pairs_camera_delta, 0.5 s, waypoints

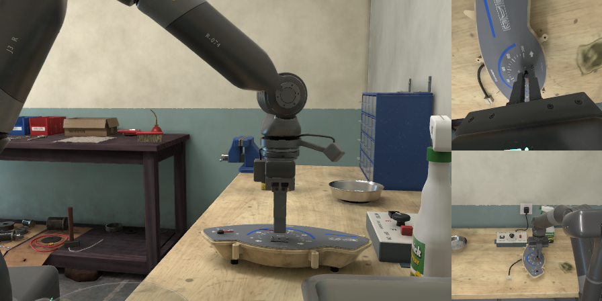R 94 128 750, 1 99 14, -13 14 -98, 10. Camera 307, -1 -99 -14

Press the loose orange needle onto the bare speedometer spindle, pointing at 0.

position x=+1 y=+7 z=+2 rotation rx=+0.0 ry=-0.1 rz=+0.0 grip=-10
